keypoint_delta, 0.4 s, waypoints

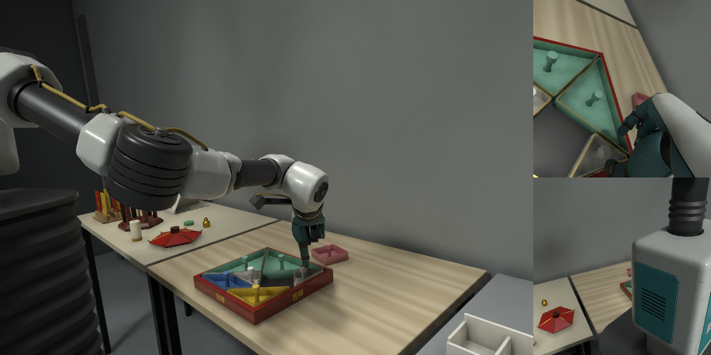R 60 331 782, 3 100 2, 3 -2 100, 20, tips 15 22 124, 16 71 126, 7 44 66, -10 42 59, -22 40 53. Base. Camera 408, -2 17 99, 100 9 0

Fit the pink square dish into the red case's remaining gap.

R530495619564492508580480514t499499500i499501500m499499508r500499507l501500505 B500500500
